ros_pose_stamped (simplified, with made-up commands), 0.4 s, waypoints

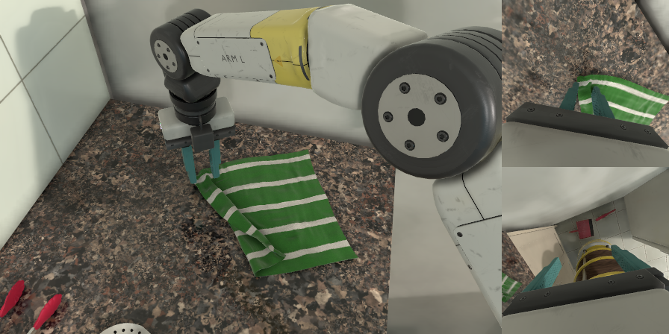R 508 70 1123, 0 0 -100, 0 -100 0, 110. L 401 731 947, 0 -1 -100, 64 -77 1, 30. Camera -31 473 1537, 61 24 -76, 37 -93 1
right_pose: {position: {x: 0.5079, y: 0.0702, z: 1.1230}, orientation: {x: 1.000, y: 0.000, z: -0.001, w: 0.001}}
right_gripper: {position: 0.1100}
left_pose: {position: {x: 0.4015, y: 0.7310, z: 0.9468}, orientation: {x: 0.941, y: 0.339, z: -0.002, w: 0.003}}
left_gripper: {position: 0.0300}

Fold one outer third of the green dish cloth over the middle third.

right_pose: {position: {x: 0.5082, y: 0.0704, z: 1.1229}, orientation: {x: 1.000, y: 0.000, z: 0.000, w: 0.000}}
left_pose: {position: {x: 0.4044, y: 0.7334, z: 0.9245}, orientation: {x: 0.924, y: 0.382, z: -0.001, w: 0.009}}
